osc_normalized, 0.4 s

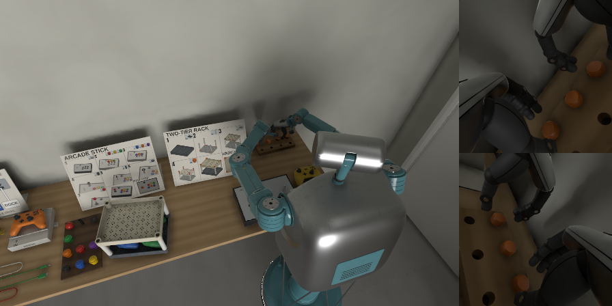R 695 -78 58, 0 0 -100, 81 58 0, 42, tips 15 18 124, 21 75 125, 4 76 125. L 695 41 59, 0 0 -100, -97 25 0, 43, tips 15 -18 125, 21 -76 126, 4 -76 126. Base. Camera -322 483 1207, 64 -16 -75, -28 -96 -3

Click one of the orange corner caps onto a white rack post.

[-0.002, -0.002, -0.016, 0.000, 0.000, 0.000, 0.22, 0.003, 0.019, 0.000, 0.000, -0.014, 0.000, 0.000, -0.013, 0.000, -0.003, 0.003, -0.018, 0.000, 0.000, 0.000, 0.24, -0.004, -0.032, 0.000, 0.006, 0.032, 0.000, 0.000, 0.020, 0.000, 0.000, 0.000, 0.000]
